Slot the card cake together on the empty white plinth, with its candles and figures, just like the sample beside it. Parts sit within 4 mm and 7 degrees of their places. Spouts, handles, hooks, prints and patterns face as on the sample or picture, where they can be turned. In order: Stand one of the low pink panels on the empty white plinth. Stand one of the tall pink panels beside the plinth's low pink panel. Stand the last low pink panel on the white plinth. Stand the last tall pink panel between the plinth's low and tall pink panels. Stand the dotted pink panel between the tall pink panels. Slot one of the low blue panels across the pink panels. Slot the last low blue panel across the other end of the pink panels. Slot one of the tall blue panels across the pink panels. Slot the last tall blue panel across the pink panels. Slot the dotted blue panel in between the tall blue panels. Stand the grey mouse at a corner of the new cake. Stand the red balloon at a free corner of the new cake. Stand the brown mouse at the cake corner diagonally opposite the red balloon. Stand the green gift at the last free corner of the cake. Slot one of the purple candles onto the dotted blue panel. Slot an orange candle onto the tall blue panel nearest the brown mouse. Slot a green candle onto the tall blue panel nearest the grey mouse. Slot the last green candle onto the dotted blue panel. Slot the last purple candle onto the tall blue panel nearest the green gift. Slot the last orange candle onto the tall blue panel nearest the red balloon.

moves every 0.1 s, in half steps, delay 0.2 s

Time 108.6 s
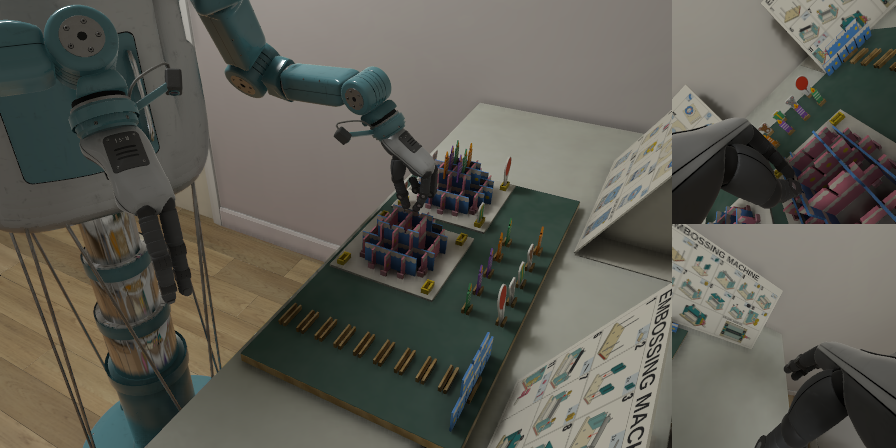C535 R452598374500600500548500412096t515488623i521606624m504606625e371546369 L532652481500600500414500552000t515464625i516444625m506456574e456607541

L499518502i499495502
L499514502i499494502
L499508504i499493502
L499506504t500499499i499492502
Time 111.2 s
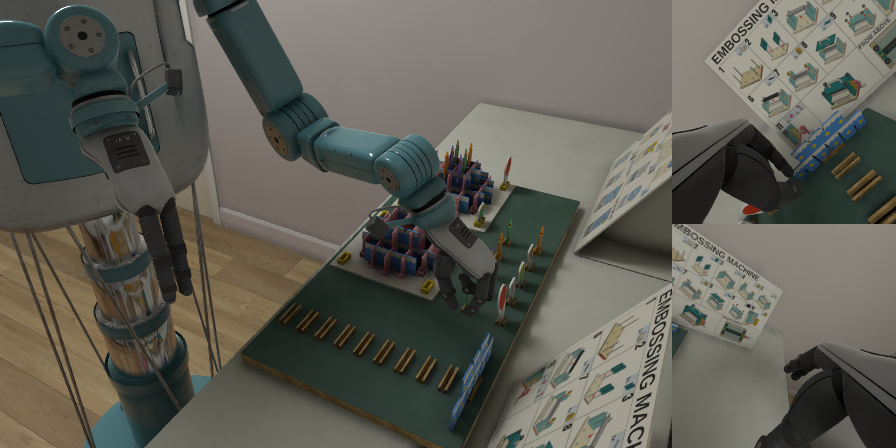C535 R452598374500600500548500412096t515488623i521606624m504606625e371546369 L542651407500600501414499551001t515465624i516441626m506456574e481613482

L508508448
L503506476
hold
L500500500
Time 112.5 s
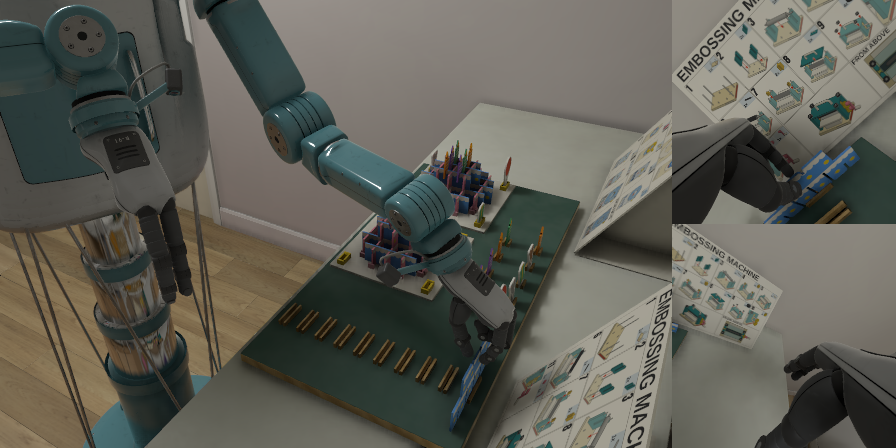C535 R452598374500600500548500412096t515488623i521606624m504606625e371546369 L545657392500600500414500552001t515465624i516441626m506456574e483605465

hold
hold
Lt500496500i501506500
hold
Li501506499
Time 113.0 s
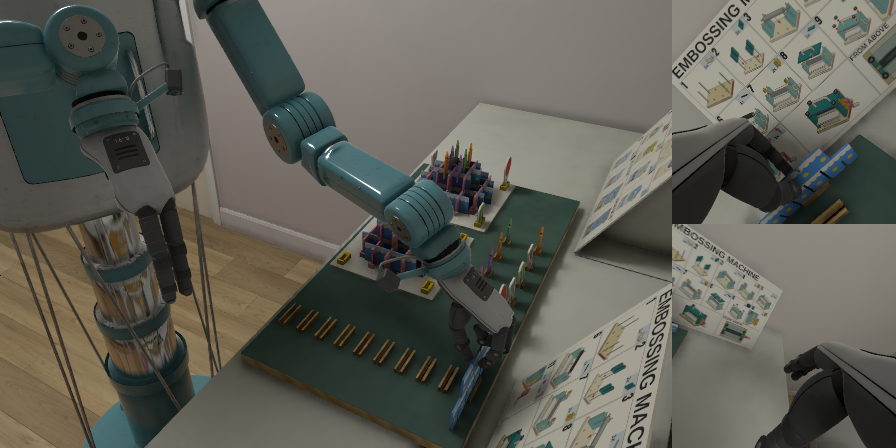C535 R452598374500600500548500412096t515488623i521606624m504606625e371546369 L545659392500600500414500552001t515465624i516441626m506456574e483605465

Lt500496500i500505499
Lt500499499i500503499
Lt501495498i501506498m500500498
L500498500t501493497i502508497m500500497
L500492500m500500497
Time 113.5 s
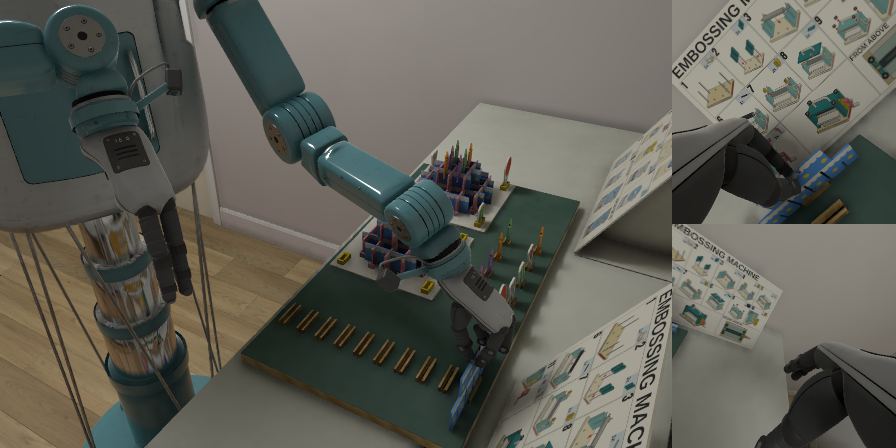C535 R452598374500600500548500412096t515488623i521606624m504606625e371546369 L545659392500600500414500552000t515462624i516447626m506456574e483605465

L499482502i501507498m500500497
L498468506500504500500m500500497
L494448525498512499500m500500497
L491434548498524499500
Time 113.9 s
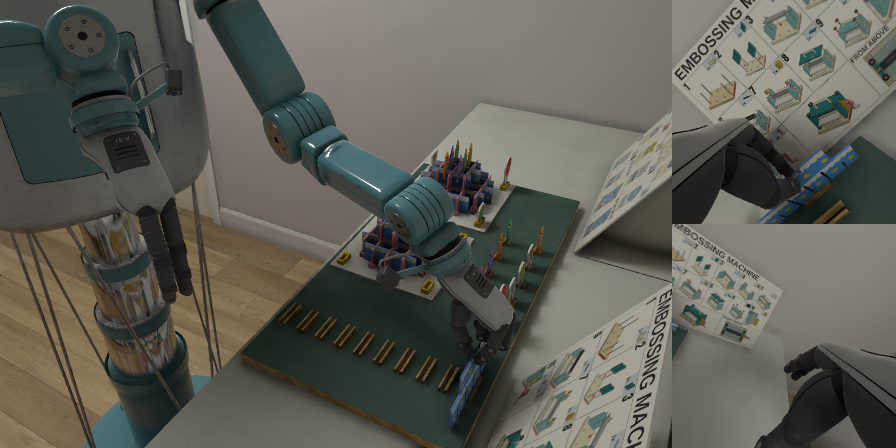C535 R452598374500600500548500412096t515488623i521606624m504606625e371546369 L545658392500600500414500551000t516461624i517448625m506456571e483605465

L486438571498536499500i501507497m500500497
L481448586498544499500
L480460597498550499500
L479468600499554502500m500500497
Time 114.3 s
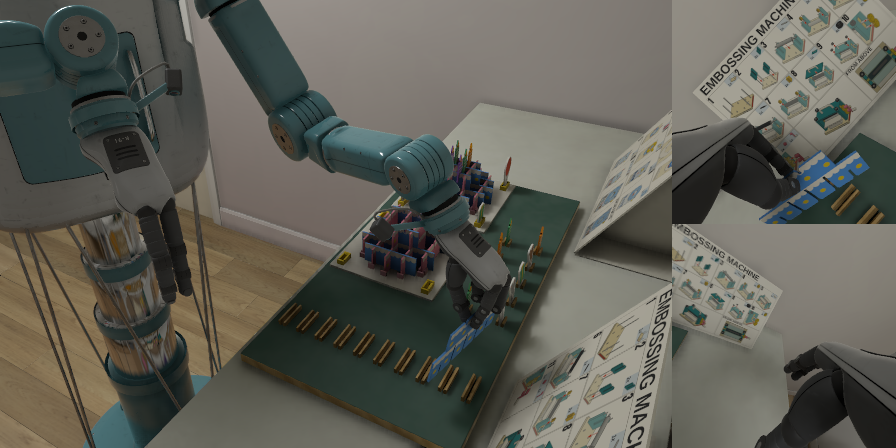C535 R452598374500600500548500412096t515488623i521606624m504606625e371546369 L543645401501600499423501564000t515461624i517448626m506456568e485609477

L478476604499556502500
L477482606497556501500
L477486606497554501500
L478488604497554501500e501474597
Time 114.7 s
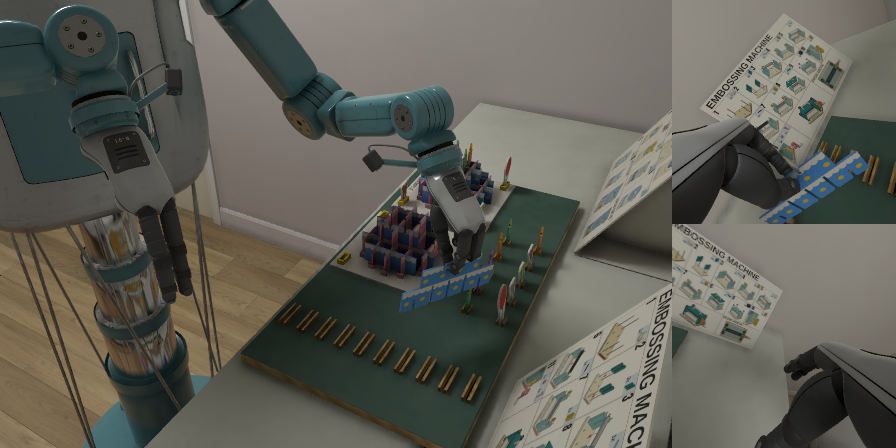C535 R452598374500600500548500412096t515488623i521606624m504606625e371546369 L539638421501600498451502587000t515461624i517448625m507456564e489610501

L478490604497556501500e496472587
L480492605497556501500e495470578
L479494607498556499500e493470569
L479498607498554499500
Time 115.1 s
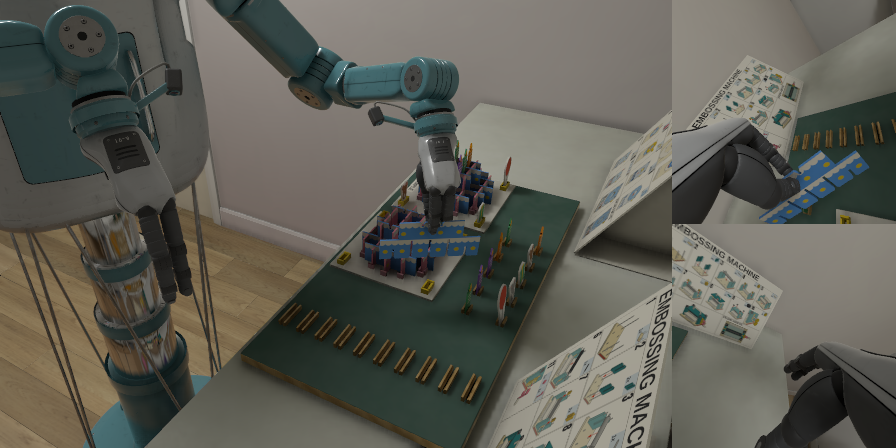C535 R452598374500600500548500412096t515488623i521606624m504606625e371546369 L534635442500600496488504599000t515461624i517448625m507456564e489605521

L480502603497552501500
L483504595497550501500
L486508571499538502500
L492510546499524502500
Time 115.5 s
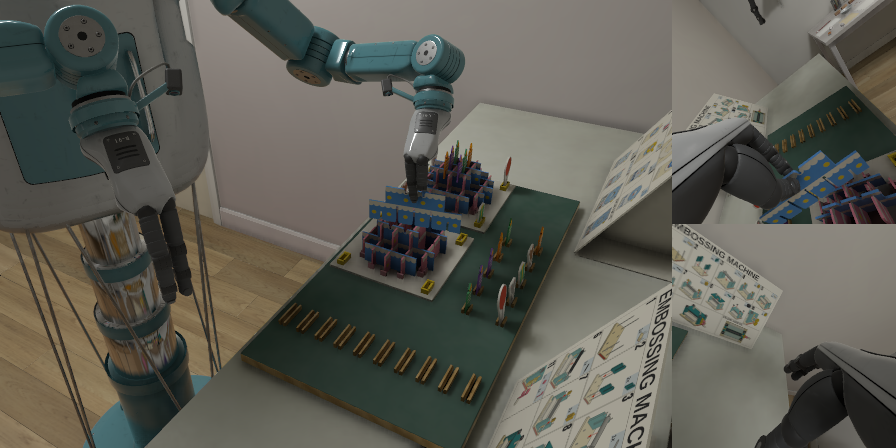C535 R452598374500600500548500412096t515488623i521606624m504606625e371546369 L530635464498600494526506596000t515461624i517448625m507456564e487599534

L497508522
hold
L499502502502500501500
hold
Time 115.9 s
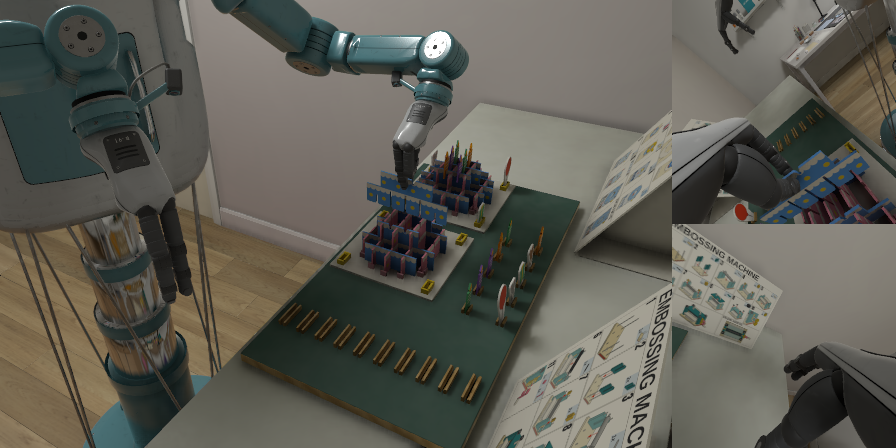C535 R452598374500600500548500412096t515488623i521606624m504606625e371546369 L528636474497600493544508589000t515461624i517448625m507456564e487597538

hold
L502502501497498501500
L503506499493496502500
L503510499491494503500
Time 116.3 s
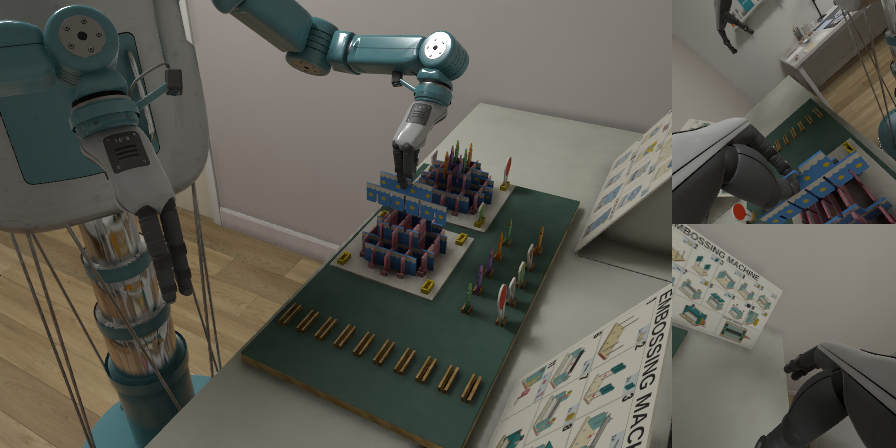C535 R452598374500600500548500412096t515488623i521606624m504606625e371546369 L528636475496600494545507589000t515461624i517448625m507456564e487597538

L502512501491494503500
L502514501
L500512500
L500512500
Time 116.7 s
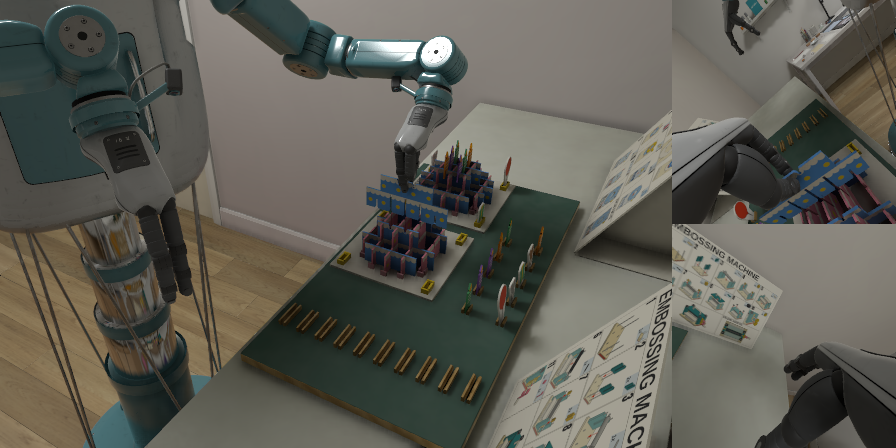C535 R452598374500600500548500412096t515488623i521606624m504606625e371546369 L528638474495599488541513590000t515461624i517448625m507456564e485598538

L500512500
L500512500
L500512500
L500514500
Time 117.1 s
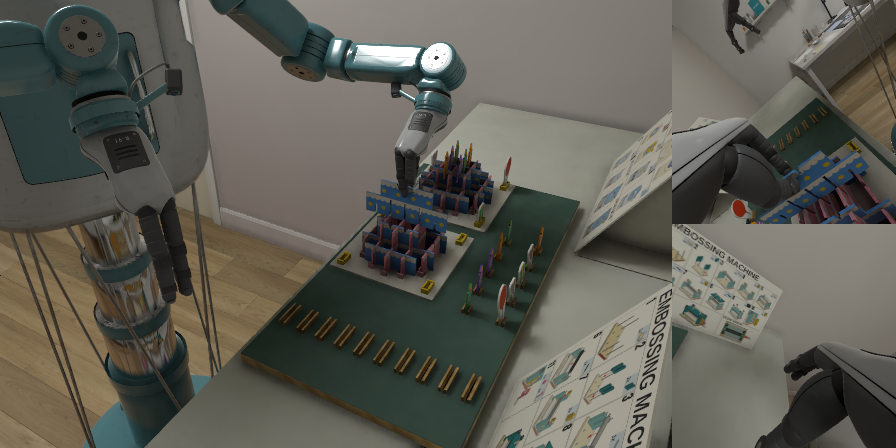C535 R452598374500600500548500412096t515488623i521606624m504606625e371546369 L528641474494599487541514590000t515461624i517448625m507456564e484599537

L500514500
L500510500
L500506500
hold
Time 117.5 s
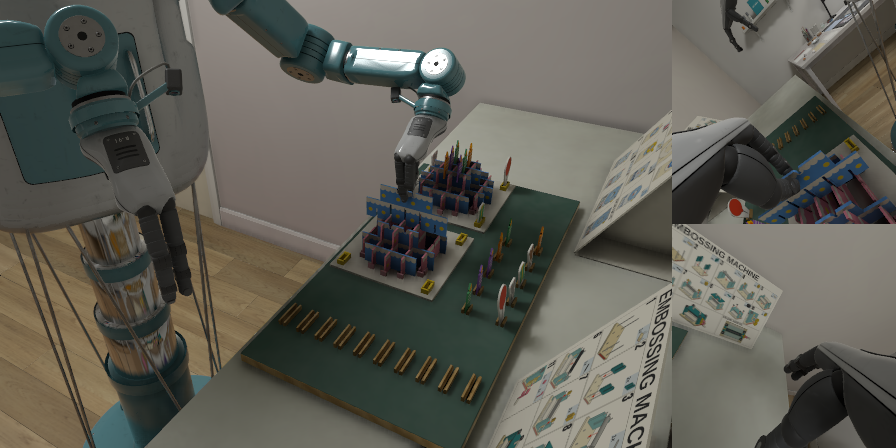C535 R452598374500600500548500412096t515488623i521606624m504606625e371546369 L528643474495599487541514590000t515461623i517448625m507456564e484600537

hold
hold
L500500500501500503500
L503500499503498503500
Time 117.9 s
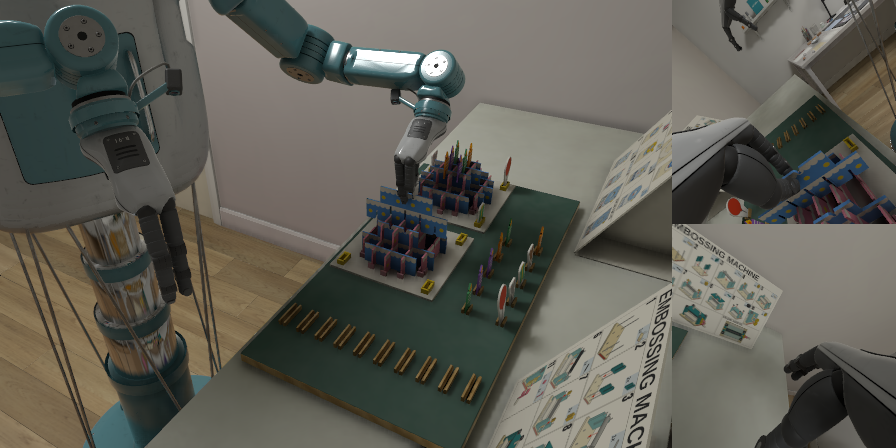C535 R452598374500600500548500412096t515488623i521606624m504606625e371546369 L528644474495599487541514590000t515461623i517448625m507456564e484600537

L503504499
L501508498
L500512500
L500514500
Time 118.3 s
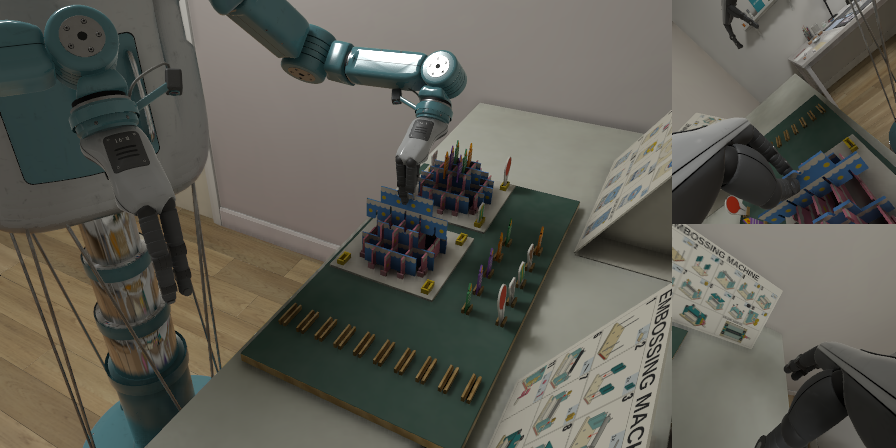C535 R452598374500600500548500412096t515488623i521606624m504606625e371546369 L528644474493599489540513591000t515461623i517448625m507456564e485600536

L500514500
L500514500
L500514500
L500514500
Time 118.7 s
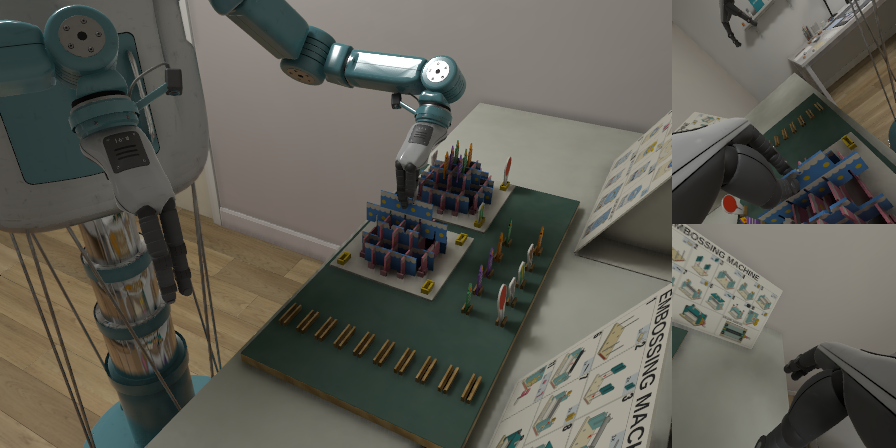C535 R452598374500600500548500412096t515488623i521606624m504606625e371546369 L528646474493599489540513591000t515461623i517448625m507456564e484600536

L500514500
L500514500
Lt503494498m500499499
L500504500
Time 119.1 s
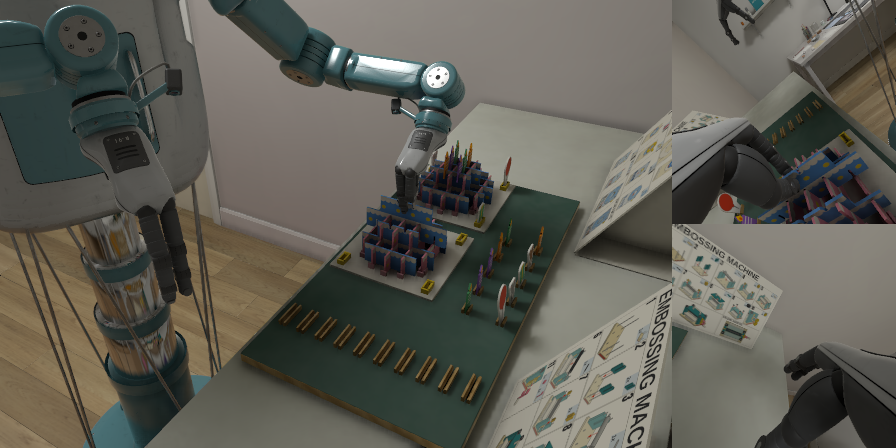C535 R452598374500600500548500412096t515488623i521606624m504606625e371546369 L528649474493599489540513591000t515461623i517448625m507456564e484601535

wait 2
Lt501494498i501506498
Lt500497499i500503499
Lt500501500i500499500
hold
Lt500502500i500498500
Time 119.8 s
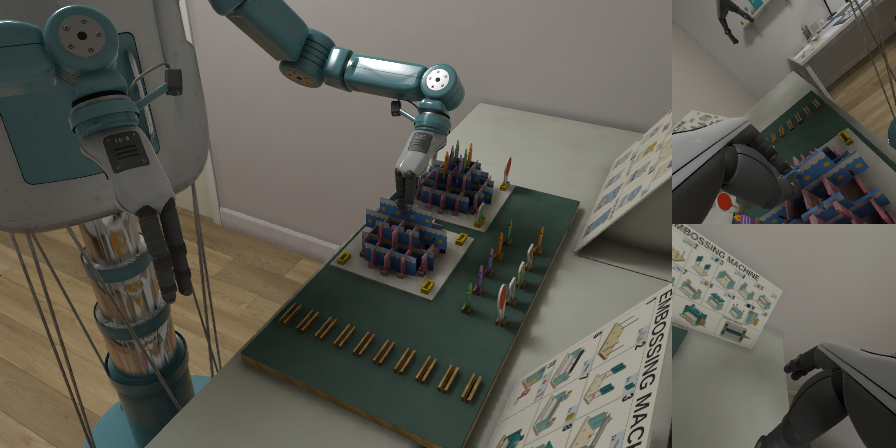C535 R452598374500600500548500412096t515488623i521606624m504606625e371546369 L528650474493599489540513591000t516462624i517447626m507455563e484601535

hold
Lt501502500
Lt501501500
Lt500499500i500499500m500500501
L500490500t499500501i499497500m500499504
L500476500500496500500m500501506
L500464500502480501500t499501501i499497500m500502508
L497460501504462501500
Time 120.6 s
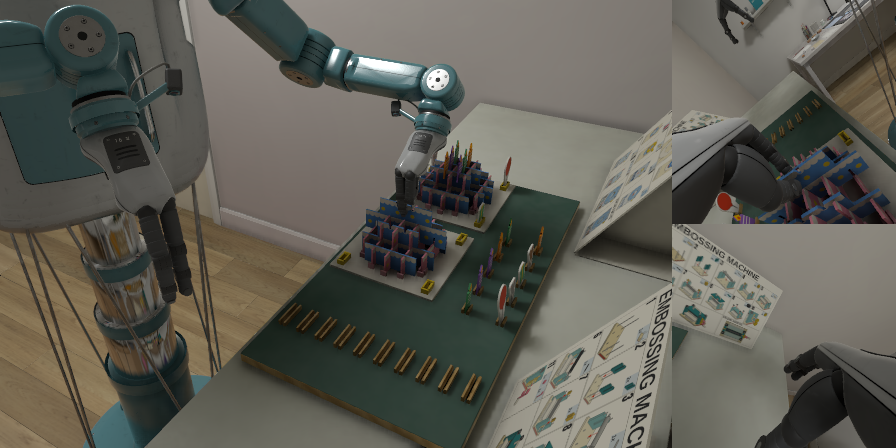C535 R452598374500600500548500412096t515488623i521606624m504606625e371546369 L528649474493599489540513591000t516463624i517444625m507455564e484601535

L497466501504450501500t500501500m500500502
L498478499504444501500m500500502
L500490500506442502500m500500502
L500496500506442502500
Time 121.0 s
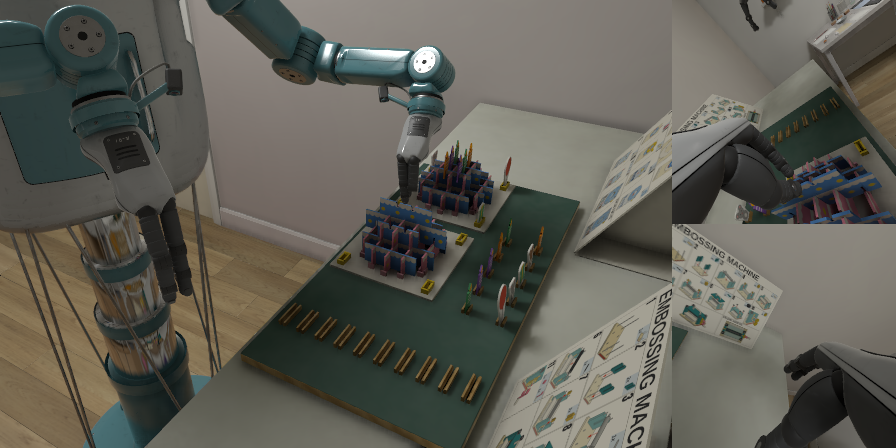C535 R452598374500600500548500412096t515488623i521606624m504606625e371546369 L528642474495599490518511598000t515464625i516442625m507457571e478601539

L498500499506442500500m500500502e447524496
L498502499506438500500
L499504497506436502500
L499506497506438502500
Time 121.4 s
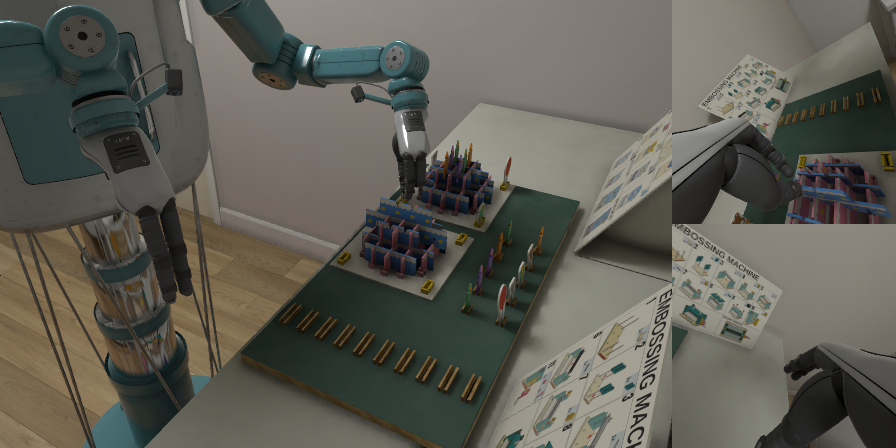C535 R452598374500600500548500412096t515488623i521606624m504606625e371546369 L528641474498600493477507597001t515465624i516441625m507457573e468605541

L501506498506440502500
L500508500506440500500e453534450
L498510499506444500500e463526459
L499512497504450499500e481510481
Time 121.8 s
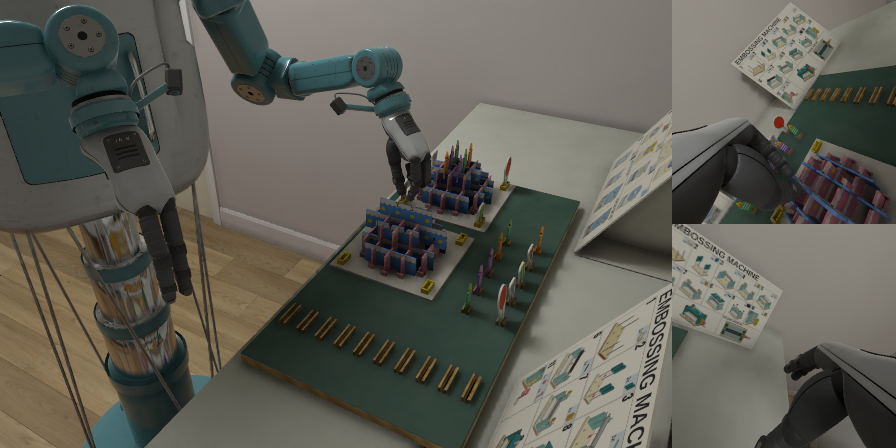C535 R452598374500600500548500412096t515488623i521606624m504606625e371546369 L528642474500600497437502578001t515465624i516441625m507457574e458611536

L501510498502468501500e496500499
L502506501502486501500e499500502
hold
hold
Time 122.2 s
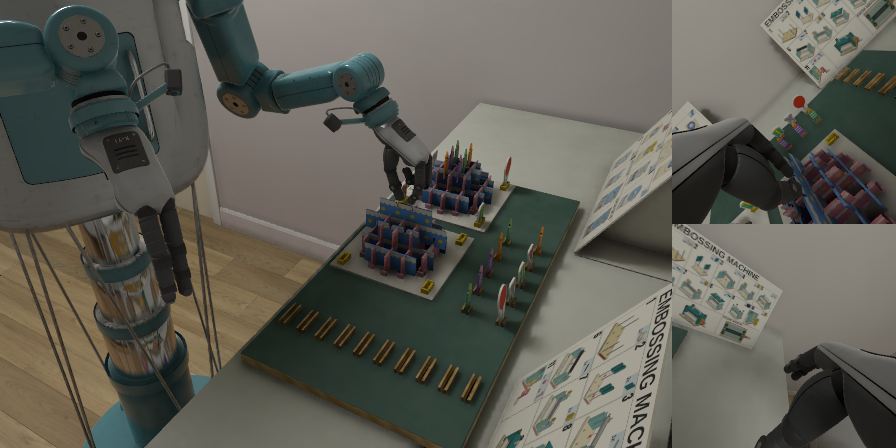C535 R452598374500600500548500412096t515488623i521606624m504606625e371546369 L528644474500600499415501552001t515465624i516441625m507457574e453614531

hold
Lt500498500i500501500
L499502502t500495499i501505499m500500499
L499506502t500499500i500501500m499500500
L499510502
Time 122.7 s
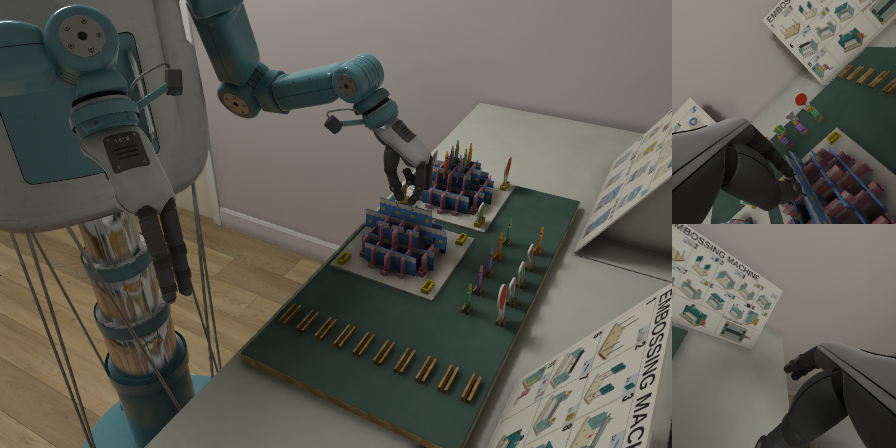C535 R452598374500600500548500412096t515488623i521606624m504606625e371546369 L528644474500600500414500551000t515464624i516442625m507457574e453614531

L500512500
L500512500
L500514500
L499514502
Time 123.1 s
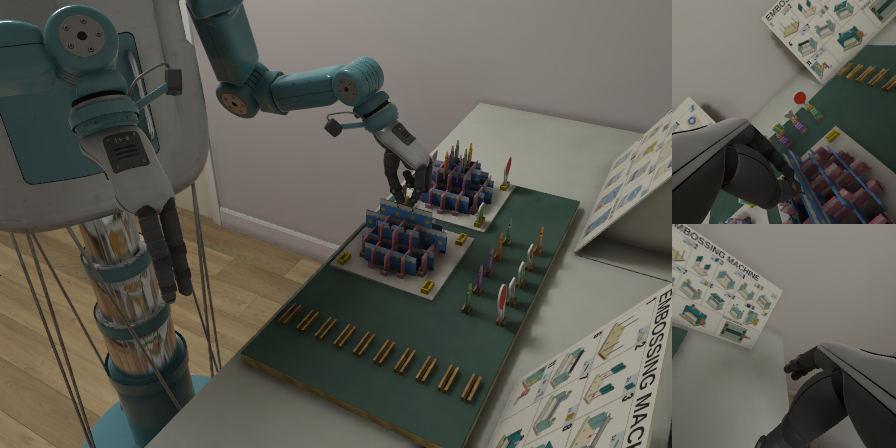C535 R452598374500600500548500412096t515488623i521606624m504606625e371546369 L528646474500600500414500551000t515463624i516444625m506457574e453614531

L500512500
L500512500e501496509
L500512500e506492514
L501514503e507490517
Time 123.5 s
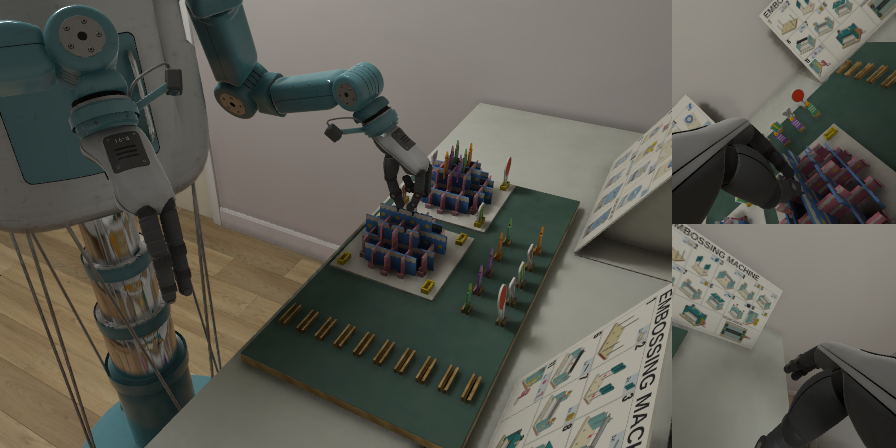C535 R452598374500600500548500412096t515488623i521606624m504606625e371546369 L528648474500600500414500551000t515463624i516443625m506457574e452614531

L502514501e505492512
L500514500i500498501e502496507
L500514500
L500512500
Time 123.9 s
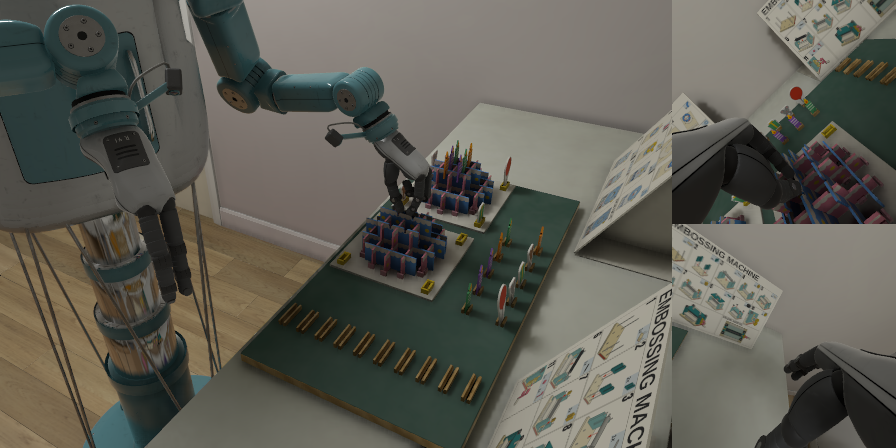C535 R452598374500600500548500412096t515488623i521606624m504606625e371546369 L528650474500600500414500551000t515463624i516444625m506456574e453612533

L500512500
L500512500
L500512500
L500514500
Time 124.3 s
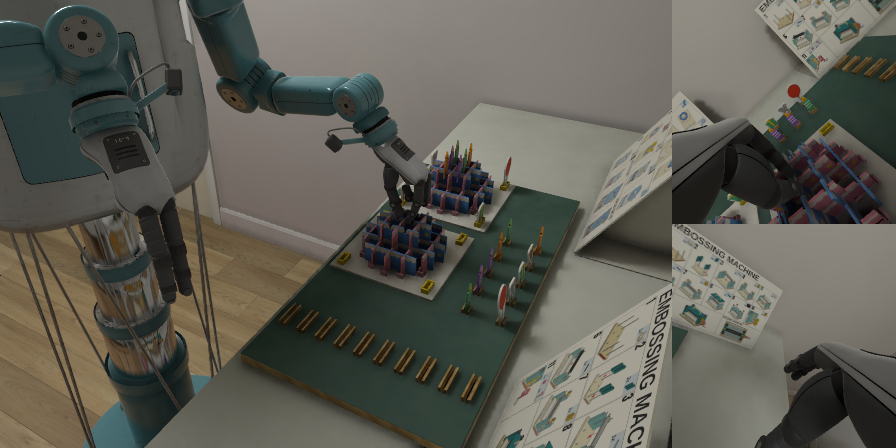C535 R452598374500600500548500412096t515488623i521606624m504606625e371546369 L528653474500600500414500551000t515464624i516443626m506457574e453612534

L499516502i499499500
L499512502t500499500
L499508502
L499504502
hold
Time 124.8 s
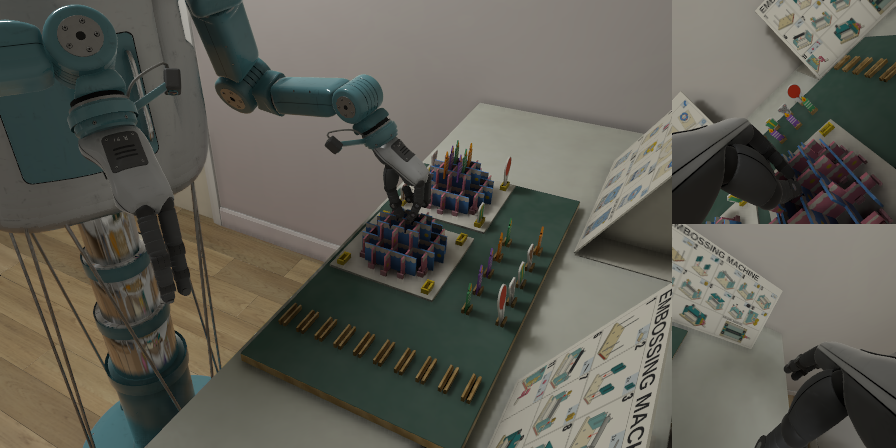C535 R452598374500600500548500412096t515488623i521606624m504606625e371546369 L528653474501600500414501551000t515464624i516443625m506456574e452613533

L499504502
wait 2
L506494495t500501499i499497500
L516488488
L539486468t500502500
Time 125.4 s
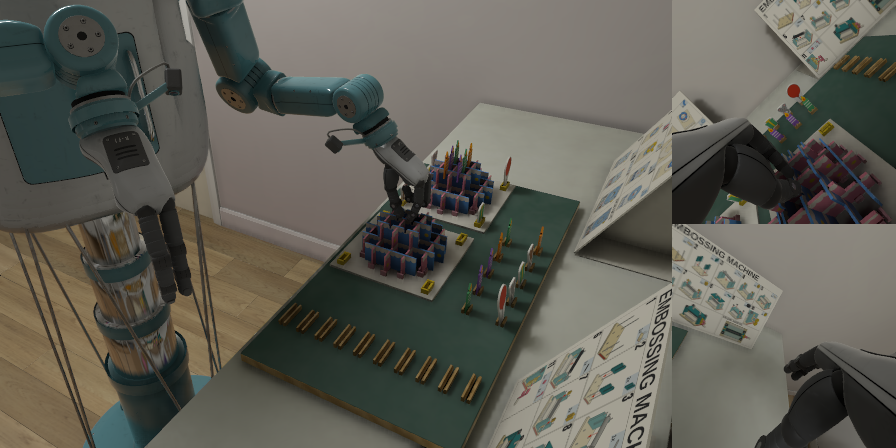C535 R452598374500600500548500412096t515488623i521606624m504606625e371546369 L528653474500600500414500551000t515463625i516443626m506456574e452613534

L560492450499500497500i500499500
L572500437i500501500
L577506434
L577508434
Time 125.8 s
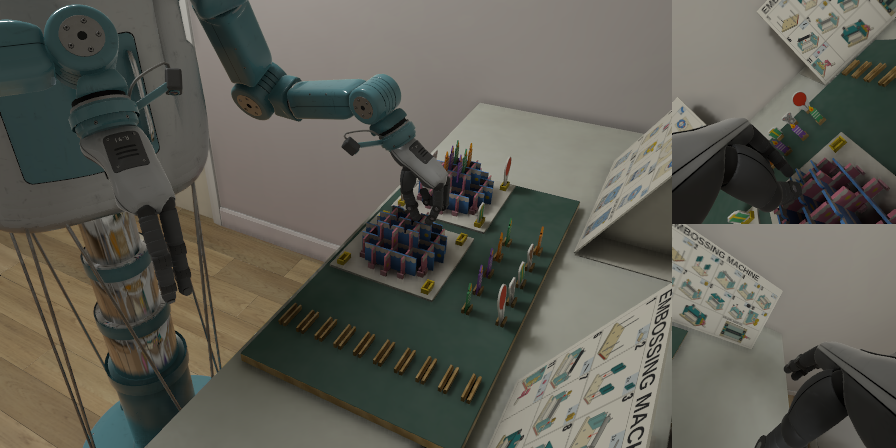C535 R452598374500600500548500412096t515488623i521606624m504606625e371546369 L537651467501600500414501551002t515465624i516441625m506456574e461614528

L577510434499500497500
L575514433
L575516433499500497500
L574520437499500497500
